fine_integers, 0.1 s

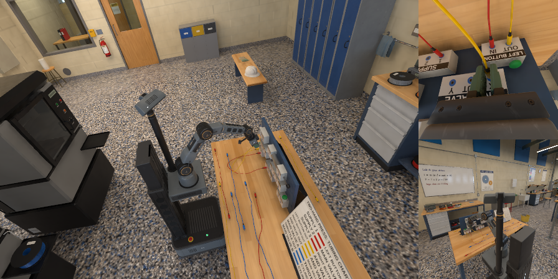R 643 91 163, 39 -3 -92, 9 100 0, 12. Base. Camera 216 -1064 1327, 4 76 -65, 97 -19 -15
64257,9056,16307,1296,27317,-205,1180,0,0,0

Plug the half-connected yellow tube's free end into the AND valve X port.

64928,8976,16278,1297,27313,-199,0,7,0,4
